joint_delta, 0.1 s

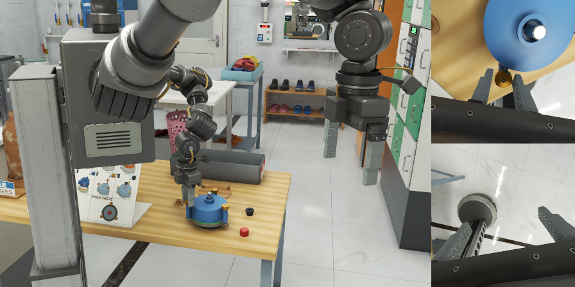R joints -19 131 19 112 -69 33 132, 416 -478 505, 0 0 -100, 0 -100 0, 110. L joints 68 35 -119 127 -64 -39 12, 288 242 96, 0 0 -100, 27 -96 0, 33. Torso joints 894. Base. Camera 30 -1045 765, 25 91 -33, 96 -26 1

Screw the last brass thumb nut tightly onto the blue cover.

L491502515498485502832501 B500500500
